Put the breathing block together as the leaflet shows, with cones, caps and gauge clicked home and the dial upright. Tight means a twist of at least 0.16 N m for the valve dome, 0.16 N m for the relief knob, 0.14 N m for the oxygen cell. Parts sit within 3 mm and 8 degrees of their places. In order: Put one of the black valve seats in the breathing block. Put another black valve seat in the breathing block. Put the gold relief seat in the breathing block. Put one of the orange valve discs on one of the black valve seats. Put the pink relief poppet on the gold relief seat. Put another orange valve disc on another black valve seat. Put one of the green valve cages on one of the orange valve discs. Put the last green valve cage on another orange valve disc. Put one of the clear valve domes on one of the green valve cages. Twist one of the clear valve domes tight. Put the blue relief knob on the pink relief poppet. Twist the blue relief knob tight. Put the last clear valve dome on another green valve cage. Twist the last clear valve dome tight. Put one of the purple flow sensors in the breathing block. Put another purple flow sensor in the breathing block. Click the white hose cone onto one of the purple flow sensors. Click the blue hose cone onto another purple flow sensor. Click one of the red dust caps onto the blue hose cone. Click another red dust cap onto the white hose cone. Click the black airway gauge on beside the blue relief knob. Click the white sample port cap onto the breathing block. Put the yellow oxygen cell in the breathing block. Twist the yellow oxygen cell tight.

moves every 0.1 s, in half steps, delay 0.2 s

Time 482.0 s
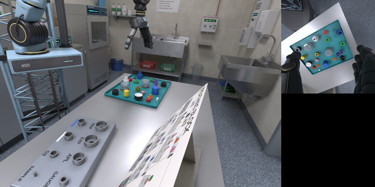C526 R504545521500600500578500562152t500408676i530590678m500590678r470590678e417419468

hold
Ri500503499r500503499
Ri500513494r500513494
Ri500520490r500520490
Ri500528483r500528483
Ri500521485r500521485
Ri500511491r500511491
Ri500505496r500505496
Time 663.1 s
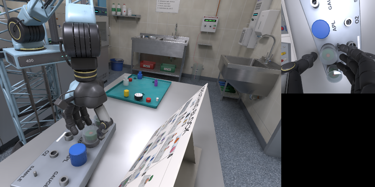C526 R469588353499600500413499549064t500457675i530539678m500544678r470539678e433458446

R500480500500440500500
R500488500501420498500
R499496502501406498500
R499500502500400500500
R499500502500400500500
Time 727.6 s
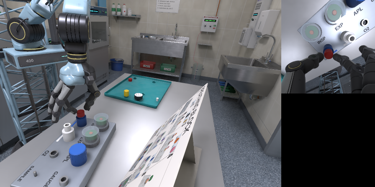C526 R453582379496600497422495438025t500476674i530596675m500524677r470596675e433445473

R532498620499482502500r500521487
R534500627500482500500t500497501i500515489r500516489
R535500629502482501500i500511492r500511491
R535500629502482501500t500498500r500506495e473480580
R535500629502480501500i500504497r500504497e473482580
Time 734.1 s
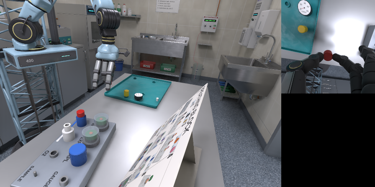C526 R468576434498600496484496401022t500476675i530595676m500521677r470595676e414428505

R466500373e518516425
R464500372e519518423
R464500372e517520423
R466500373e515524422
R466500373e512528420
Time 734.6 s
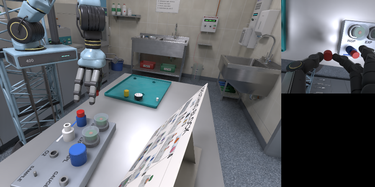C526 R459576401498600496484496401022t500476675i530595676m500521677r470595676e420431485

R466500373e511530418
R467500378e508530419
R470500386e506530424
R476504412e504528439
R484512439e505524457
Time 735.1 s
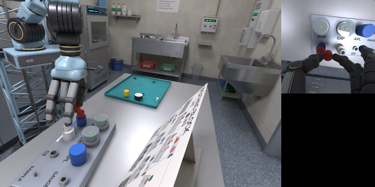C526 R451576369498600497484496401022t500476675i530595676m500521677r470595676e423439464

R493518471
R498518490
R500510500
hold
hold
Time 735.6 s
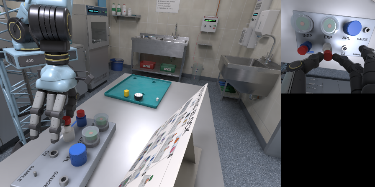C526 R448580357498600496484496401022t500476675i530595676m500521677r470595676e425445453

R500506500
R500512500
R500514500
R497510501
R497506501
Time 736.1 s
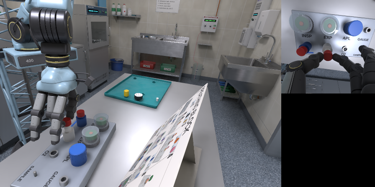C526 R448581357498600496483496401022t500476675i530595676m500521677r470595676e425445453

hold
hold
hold
R500506500t500522491i500501499m500467485r500501499
R500512500t500533484i500502499m500452472r500502499
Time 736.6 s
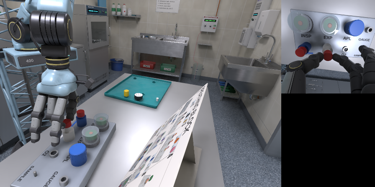C526 R448582358498600496483496401022t500476675i530595676m500521677r470595676e425446452

R500516500t500536481i500501500m500448467r500501499
R500514500
R500516500t500531485i500497501m500454473r500497501
R500518500t500526489i500494503m500460480r500492503
R500520500t500520492i500493503m500467485r500491503
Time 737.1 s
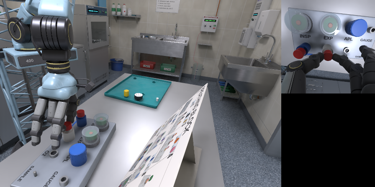C526 R448585358498600496483496401020t500477674i530596676m500521677r470596676e426447451

R500522500t500521492i500496501r500497501
Rt500525489i500500499m500461480r500502499
Rt500529487i500504498m500456476r500505499
Rt500532484m500452471r500504499
Rt500535482i500503499m500448467r500503499
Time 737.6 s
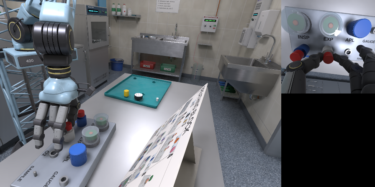C526 R448589358498600496483496401021t500477675i530590678m500521677r470590678e427449450

Rt500527487m500459477
Rt500509497i500499500m500485495r500499500
R498500499t500499500m500500501
R498498499
R498496499t500499500m500500499
R498486499m500500499
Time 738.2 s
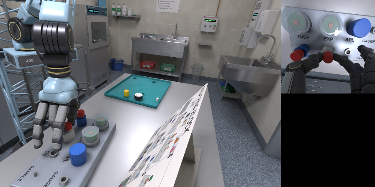C526 R448588358498600496483496401023t500476675i530592677m500522678r470592677e427448450

R500474500t500498500i500502499m500503499r500502499
R500462500505500498500t500497500m500504500
R501460498508500497500t500497500
R499474497507500499500i500511495r500511495
Ri500519490r500516492
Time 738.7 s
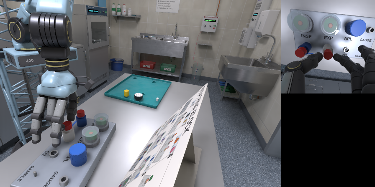C526 R448582358499600498483498401030t500472675i530593676m500526677r470594676e425446451

Rt500499501i500522487m500501501r500521488
Rt500499501i500518488r500519488
Rt500500501i500514489m500499501r500516488
Rt500504500i500509493m500495500
Rt500508500m500492500
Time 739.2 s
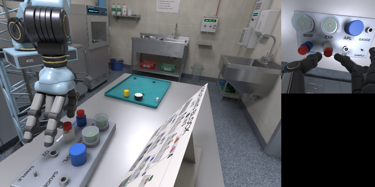C526 R448580357499600500483500401034t500470676i530618662m500528678r470618663e424445450

Rt500510500m500490500
Rt500510500m500494500
Rt500505500m500494500
Rt500501500m500497499
Rt500505498i500497503m500490496r500498501
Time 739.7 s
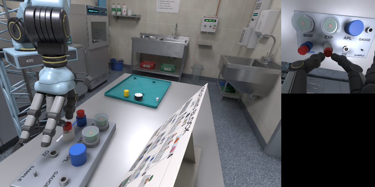C526 R448580357499600500483500401015t500479676i530625657m500518678r470625657e424445450

Rt500501500i500499500m500498500r500500499
R501504498t500504500m500497501r500501499
R501508498t500503501i500501499m500499502
R501510498t500504500m500496500
R500508500t500504500m500495500
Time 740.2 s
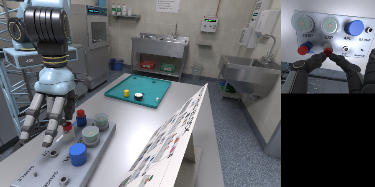C526 R448581357499600500483500401006t500483675i530621660m500512678r470624657e424445450

R502516501t500501500i500503497m500499500e512512498
R502526501t500504498i500501499m500493497r500497503
R502534501i500499501r500495504
R500538500t500505498i500499501
R499536502t500506498i500499501m500496499r500496503
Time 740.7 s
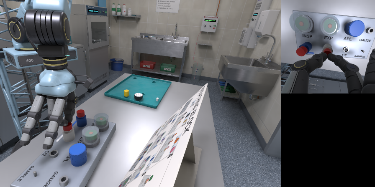C526 R448582357500600500483500401000t500485676i530622660m500507676r470624658e425447449

Rt500507498i500498502m500495499r500494505
Rt500507498i500497502m500494499r500493505
Rt500508498i500497502m500493499r500493505
R500532500m500493498
R500516500t500504499i500502499m500498500r500502499
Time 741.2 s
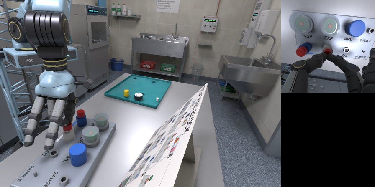C526 R448583357500600500484500401000t500485675i530618663m500506674r470614665e425447449

R498502499t500497500i500505496m500508502r500508494
R498496499t500492501i500507494m500514503r500511491
R498492499t500491501m500514503r500509492
R500486500t500493501m500512503
R503482503t500498501m500505502
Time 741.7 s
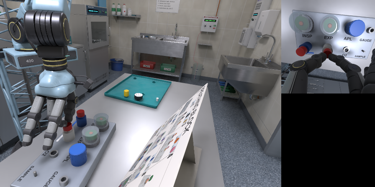C526 R448582357499600501483500401004t500484675i530622660m500510675r470619661e425447449

R511482520500498500500t500496500m500504500
R524484540500492500500t500494500m500506500
R543490568499482502500t500490500m500509500
R559496592499476502500t500489500m500511500e508480564
R567502608497474501500t500488500m500511500e509480573
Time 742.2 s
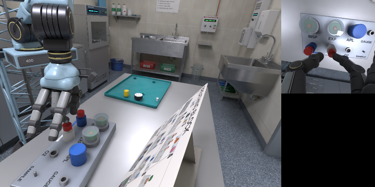C526 R451578362500600500487500401027t500474676i530625657m500524678r470624657e424444453

R570500612498472499500t500488500m500511500e504478573
R570498614498472499500
R570500614500472500500t500495500
R571502614500472500500
R570502614498472499500
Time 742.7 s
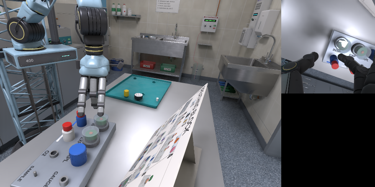C526 R466578387499600498509498400056t500460676i530625657m500538678r470624657e424438471

R570500612498472499500
R570498614498472499500e504496562
R570500614500472500500e505500561
R570502614498472499500e505502556
R570500612498472499500e504504552
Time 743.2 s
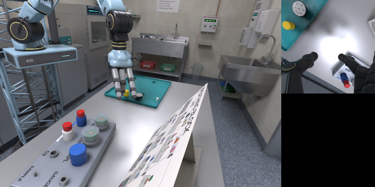C526 R485578417500600496534496406059t500458676i530625657m500540678r470624657e424435487

R569502611499472497500e508508549
R563518602501474498500
R555538586501478498500
R537562557500486500500
R519576532502492501500
